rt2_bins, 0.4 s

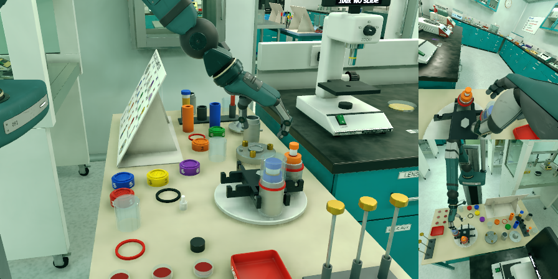R 670 17 199, 14 30 -94, 91 -42 0, 68, tips 15 6 124, 21 88 126, 4 88 125. Base. Camera 554 -738 485, 0 92 -39, 100 0 0

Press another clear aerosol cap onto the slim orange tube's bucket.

0 103 193 106 129 127 156 75 128 128 128 128 128 128 128 128 128 128 128 128
